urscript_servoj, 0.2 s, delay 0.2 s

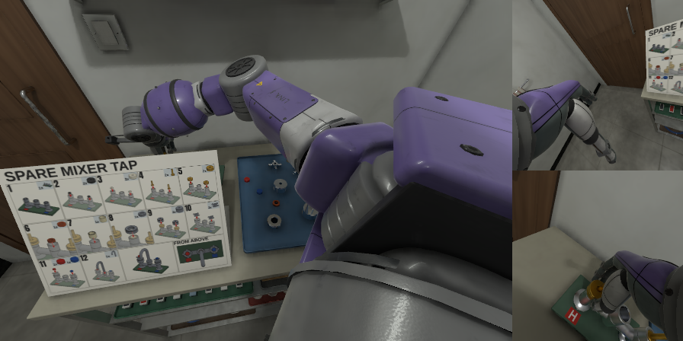R joints 121 40 -116 73 62 -67 93, 649 -324 88, 0 1 -100, 68 -74 -1, 31, tips 10 24 124, 25 69 125, 7 72 125, -10 42 58. L joints 101 80 -40 131 84 -95 47, 402 291 319, 0 0 -100, -100 0 0, 96, tips 15 12 123, 21 -106 124, 4 -106 125, -13 -107 122. Torso joints 445. Base. Head -59 43. Camera 123 -71 485, 37 -64 -68, -86 -51 0
servoj([2.1054, 0.6980, -2.0239, 1.2807, 1.0850, -1.1688, 1.6160]) # right
rq_move(171) # right
set_thumb([0.010, 0.024, 0.124]) # right
set_index([0.025, 0.069, 0.125]) # right
set_middle([0.007, 0.072, 0.125]) # right
set_ring([-0.010, 0.042, 0.058]) # right
servoj([1.7597, 1.3906, -0.6907, 2.2811, 1.4690, -1.6633, 0.8220]) # left
rq_move(0) # left
set_thumb([0.015, 0.012, 0.123]) # left
set_index([0.021, -0.106, 0.124]) # left
set_middle([0.004, -0.106, 0.125]) # left
set_ring([-0.013, -0.107, 0.122]) # left
set_torso([0.445])
set_base([0.000, 0.000, 0.0000])
set_head([-1.0385, 0.7418])

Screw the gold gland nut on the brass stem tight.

servoj([2.0652, 0.5354, -1.9996, 1.0534, 1.1829, -1.4185, 1.8849]) # right
rq_move(216) # right
set_thumb([0.019, 0.045, 0.119]) # right
set_index([0.023, 0.060, 0.123]) # right
set_middle([0.006, 0.064, 0.122]) # right
set_ring([-0.010, 0.043, 0.056]) # right
servoj([1.7637, 1.3892, -0.6884, 2.2799, 1.4711, -1.6664, 0.8218]) # left
set_torso([0.444])
set_base([0.000, 0.000, -0.0006])
set_head([-1.0367, 0.7419])
